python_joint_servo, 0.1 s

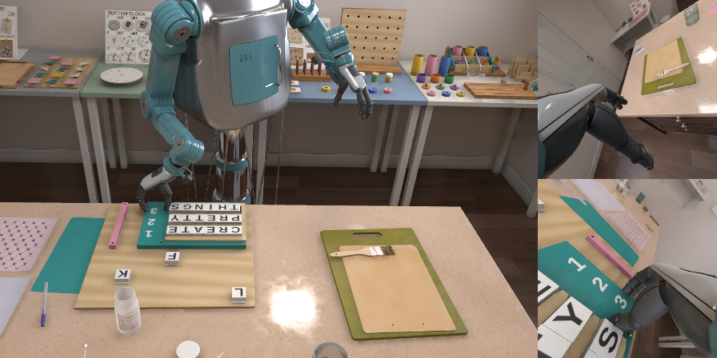R joints -24 0 15 116 -28 -106 110, 139 -407 42, 0 0 -100, -63 -78 0, 45, tips 15 17 124, 21 77 125, 4 77 125. L joints 24 31 -31 141 19 -111 46, 368 180 290, 0 0 -100, -100 0 0, 96, tips 15 12 123, 21 -106 124, 4 -106 125. Torso joints 552. Base. Camera 1261 -1027 960, -60 59 -54, 67 74 5
right.servo_j([-0.426, 0.004, 0.257, 2.020, -0.488, -1.856, 1.924])
right.gripper.move(0.045)
right.move_thumb(0.015, 0.017, 0.124)
right.move_index(0.021, 0.077, 0.125)
right.move_middle(0.004, 0.077, 0.125)
left.servo_j([0.423, 0.540, -0.533, 2.454, 0.340, -1.936, 0.806])
left.gripper.move(0.096)
left.move_thumb(0.015, 0.012, 0.123)
left.move_index(0.021, -0.106, 0.124)
left.move_middle(0.004, -0.106, 0.125)
torso.move(0.552)
base.move(0.000, 0.000, 0.000)

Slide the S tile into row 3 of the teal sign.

right.servo_j([-0.412, -0.003, 0.244, 2.015, -0.503, -1.865, 1.927])
right.move_thumb(0.015, 0.016, 0.125)
